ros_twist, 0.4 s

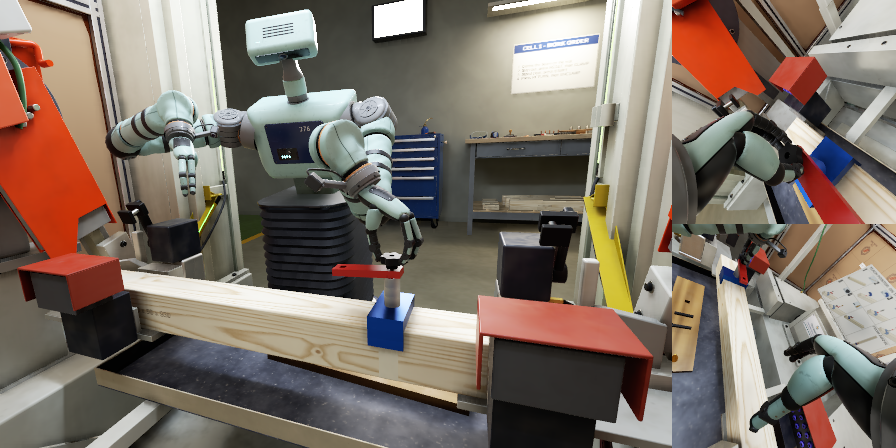R 527 -113 798, -1 0 -100, 82 58 -1, 81, tips 13 -10 103, 18 89 104, 3 90 105. L 642 343 699, 0 0 -100, -22 -98 0, 27, tips 13 -19 104, 18 -58 105, 4 -59 105. Base. Camera 1166 414 870, -93 -29 -21, -28 96 -4

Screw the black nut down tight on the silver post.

right_twist: {linear: {x: -0.001, y: 0.001, z: 0.001}, angular: {x: 0.00, y: 0.00, z: 0.00}}
right_gripper: {position: 0.081}
right_thumb: {thumb_x: 0.000, thumb_y: 0.000, thumb_z: 0.000}
right_index: {index_x: 0.000, index_y: 0.000, index_z: 0.000}
right_middle: {middle_x: 0.000, middle_y: 0.000, middle_z: 0.000}
left_twist: {linear: {x: -0.004, y: -0.005, z: -0.003}, angular: {x: 0.01, y: 0.00, z: -2.24}}
left_gripper: {position: 0.012}
left_thumb: {thumb_x: 0.000, thumb_y: 0.000, thumb_z: 0.000}
left_index: {index_x: 0.000, index_y: 0.000, index_z: 0.000}
left_middle: {middle_x: 0.000, middle_y: 0.000, middle_z: 0.000}
cmd_vel: {linear: {x: 0.000, y: 0.000}, angular: {z: 0.000}}
